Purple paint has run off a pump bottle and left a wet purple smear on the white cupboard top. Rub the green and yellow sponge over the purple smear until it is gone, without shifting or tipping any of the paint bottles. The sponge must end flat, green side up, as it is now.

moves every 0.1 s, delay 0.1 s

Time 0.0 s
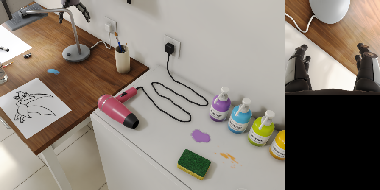C547 R407685566500600500400500496126t518426647i518574647m482574647r482426647e395623544

hold
R502500496498501497500t500506500i500494500m500494500r500506500
R504499490494504492500t500512500i500489500m500489500r500511500
R508497482490507486500t500511500i500489500m500489500r500511500
R513492475487509480500t500509499i500490499m500490499r500510499
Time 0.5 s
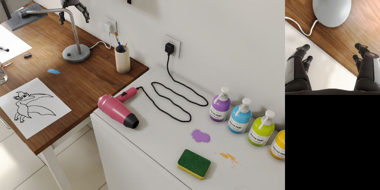C547 R409685563508599494400508500114t518435647i518565647m482565647r482435647e393623545

R519484471485511474500t500506500i500489500m500489500r500511500
R526473469484512468500t500505500i500490500m500490500r500510500
R532464471486511466500t500505500i500495500m500495500r500505500
R533459476488508468500t500505500i500500499m500500499r500500499
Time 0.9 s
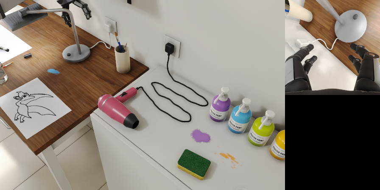C547 R419676550543585469413548509093t518444647i518553647m482553647r482447647e383623546

R535457477488506471500t500505501i500486500m500486500r500514500
R535457477489505474500t500498500i500499500m500499500r500501500
R535461475491505478500t500501500i500499500m500499500r500501500
R535463471492506480500i500505500m500505500r500495500
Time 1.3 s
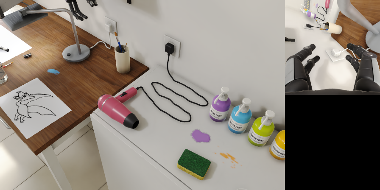C547 R433659541567559454437577506082t518448647i518546647m482546647r482454647e381623546

R533469468494508484500
R530475464496510487500i500502500m500502500r500498500
R527482459499512488500
R524488455503513489500t500501500
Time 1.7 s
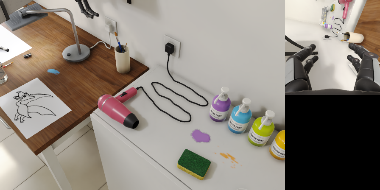C547 R449645524572535439461592506086t518448647i518550647m482550647r482450647e391623540

R521494452508515489500
R519499450512517487500
R516504448516519485500
R515508448519520483500
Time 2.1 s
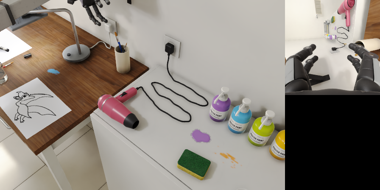C547 R457643502562531428482595526086t518449647i518551647m482551647r482449647e404623527

R513510448522521480500
R512511450523520477500
R512512451525519475500
R512513451526518472500
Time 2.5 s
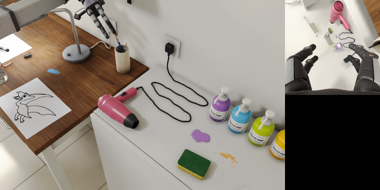C547 R462647479550539423524580556086t518449647i518551647m482551647r482449647e415623510

R512512453527516471500
R514512451528516470500
R515510452528515471500
R516509454528514471500
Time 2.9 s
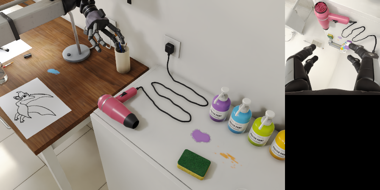C547 R468653458550548428565533568086t518449647i518551647m482551647r482449647e419623487

R518507453529515470500
R521506451530517470500
R526506449532519470500
R531504448533521470500
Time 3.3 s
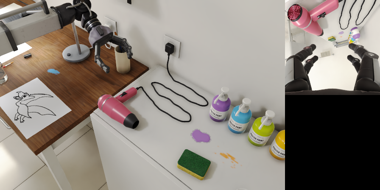C547 R477656437557553438582471550086t518449647i518551647m482551647r482449647e421623463

R534503449532523471500
R537503450532524472500
R539503452531524474500
R541503452531524475500
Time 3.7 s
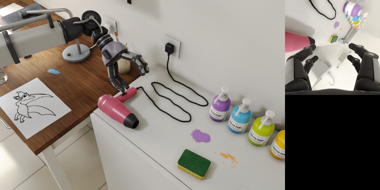C547 R492658414560556444566425496086t518449647i518551647m482551647r482449647e431623440

R541503453530523475500
R542502453531523475500
R542501454531523475500
R544501453532524475500
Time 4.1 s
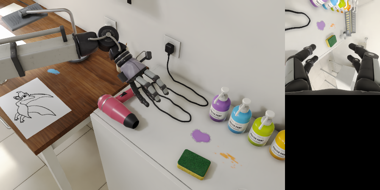C547 R511659393563558448525422443086t518449647i518551647m482551647r482449647e447623419

R544500452533525475500
R544499452534525475500
R541498457531523477500
R538498460528521479500
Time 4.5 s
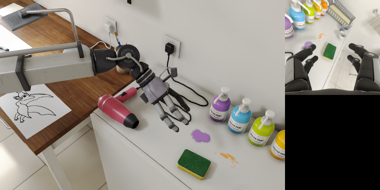C547 R530659373566558454474460412086t518449647i518551647m482551647r482449647e463623399

R532499467523518483500
R524499474518514487500
R514499484511508492500
R505499494505503497500
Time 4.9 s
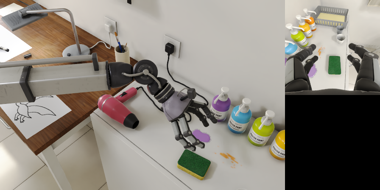C547 R543659359569557456447498415086t518449647i518551647m482551647r482449647e475624385

R501499499
hold
hold
R500502501
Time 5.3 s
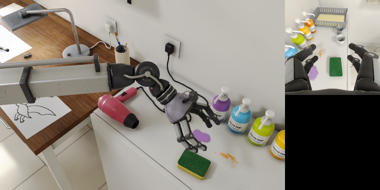C547 R543659358569558456446500416086t518449647i518551647m482551647r482449647e476623383

R500508501e500508501
R500516500e500516501
R500523500e501520500
R500528500e502522499
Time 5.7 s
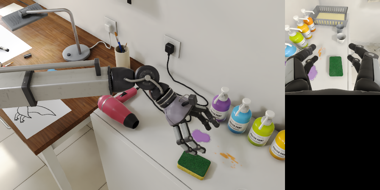C547 R543663359569558456446500416086t518449647i518551647m482551647r482449647e476627383

R500529500e502523499
R500526500e501522500
R500525500e501521500
R500525500e500522500
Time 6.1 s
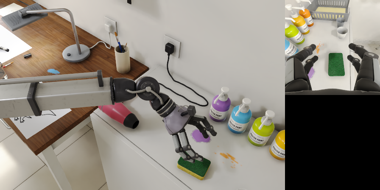C547 R543674359568559457446500416086t518449647i518551647m482551647r482449647e477637383

R500525500e500522500
R500522500e499522501
R500516500e498519502
hold
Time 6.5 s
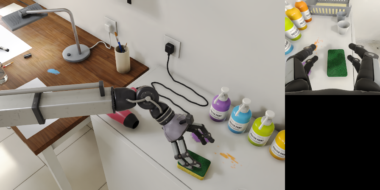C547 R543684359569558456446500416086t518449647i518551647m482551647r482449647e476647383

hold
hold
R494503497501501502500
R489507494502501503500
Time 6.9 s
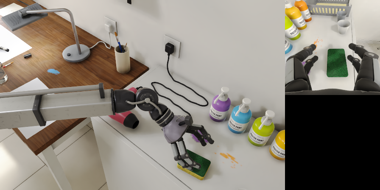C547 R543685359569558456446500416086t518449647i518551647m482551647r482449647e476649383

R492511495504500506500
R497516497505500508500t500503500i500497500m500497500r500503500
R500517499505500509500t500507500i500490500m500490500r500510500
R500514499505500508500t500502500i500498500m500498500r500502500
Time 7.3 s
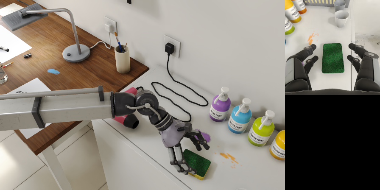C547 R540690357562567459446500416083t518451647i518549647m482549647r482451647e476649380

R500508499t500507500i500489500m500489500r500511500
R500503500501500502500t500498500i500503500m500503500r500497500
hold
Rt500501500i500497500m500497500r500503500
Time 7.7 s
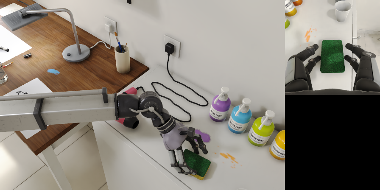C547 R540693357558572462446500416073t518454647i518544647m482544647r482456647e479649378

Rt500509500i500488500m500488500r500512500
Rt500512500
Rt500511500i500488500m500488500r500512500
Rt500512500i500489500m500488500r500512500
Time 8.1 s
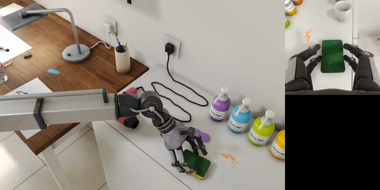C547 R540693357558572462446500416056t518463647i518535647m482537647r482463647e479649378

Rt500506500i500494500m500493500r500507500
Rt500506499i500495499m500494499r500506499
Rt500505499i500494499m500491498r500509498
Rt500514496i500481494m500478494r500522494
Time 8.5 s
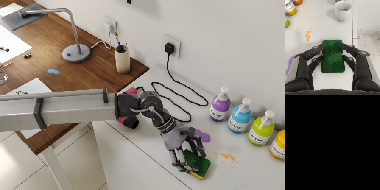C547 R540693357558572462446500416038t518472647i518526647m482533647r482467647e479649378

Rt500504499i500494499m500492498r500508498
Rt500512496i500483494m500478493r500522493
Rt500493502i500510503m500498501r500502501
R500499500499500499500t500493502
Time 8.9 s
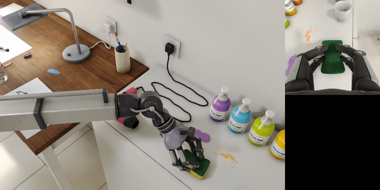C547 R540693357558572462446500416012t518484644i518512643m482525645r482475645e479649378

R500496500498500497500
R500492500497500495500t500497501i500506501
R500490500497500494500m500494499r500505499
R500491500497500495500r500507498
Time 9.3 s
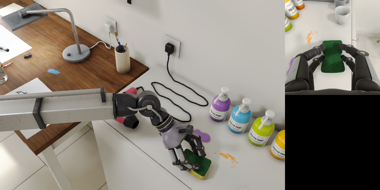C547 R540691357562567460446500416034t518475646i518525646m482530648r482470648e477650379

R500495500m500493498
Rm500492498r500508498
Rm500491497r500508498
Rm500491498r500509498
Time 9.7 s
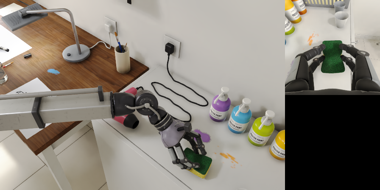C547 R540689357564564458446500416035t518474647i518525646m482529647r482471647e476650380

R502500506m500491498r500509498
R505500517m500491498r500510498
R510500528
R513500537m500490498r500510498
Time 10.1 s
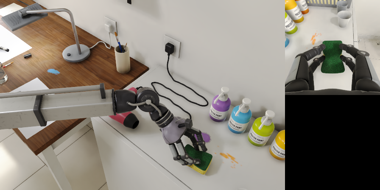C547 R541689362564564458446500416035t518474647i518525646m482528647r482472647e477650383

R515500542
R515500544m500490497r500510497
R514504540502500502500
R512512531505500507500m500490497
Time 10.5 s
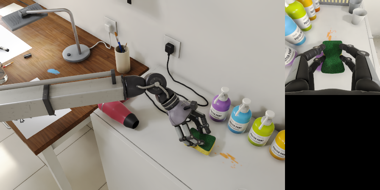C547 R548689380564565458445500416035t518474647i518525646m482526647r482474647e483650399

R508516521506500510500
R504515509506500509500m500491498
R499511502504500506500r500509498
R494506501502500503500
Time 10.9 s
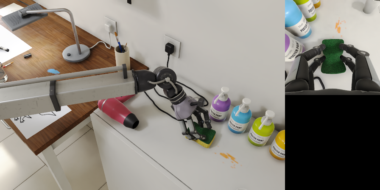C547 R551695387556575464445500416035t518474647i518525646m482526646r482475646e492649404

R495503503
R500502506m500490498
R506502506
R510501502
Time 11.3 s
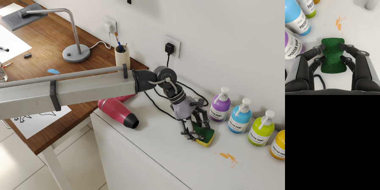C547 R550696388554576464445499416035t518474647i518526646m482527646r482475646e492649405

R510501496m500488498
R507501490r500507499
R502501484r500506499
R495501481m500488498
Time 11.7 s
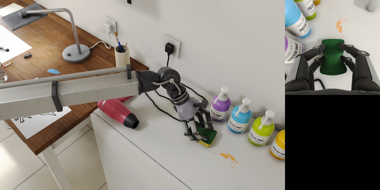C547 R552696386554576464445500416035t518474647i518525646m482526646r482475646e495649404

R488500483r500508499
R483500489m500492499
R483500498r500511498
R486501509t500502500i500501501m500494499r500512498
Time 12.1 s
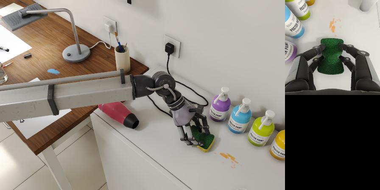C547 R547696381554576465445500416036t518473647i518525646m482522646r482471647e490649399

R493501518m500494499r500513498
R504501523m500494499
R514501521t500501499m500492498r500511497
R522501514
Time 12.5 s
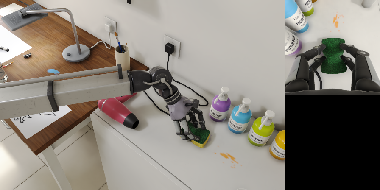C547 R546696389554576464445500416036t519475647i518527647m482528648r482476647e488649404

R523501503
R519501490t500499500i500498499m500488497
R511501480t500499501m500488497r500506499
R501500473t500499501i500498499m500488497r500506499
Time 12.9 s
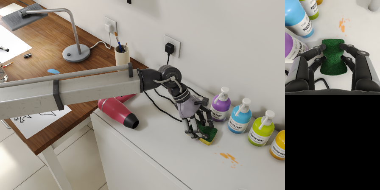C547 R554696388554576464445499416035t519475646i518526647m482527646r482476646e496649406

R489500474
R480500480
R477500490m500492499
R479500502m500493499r500511498
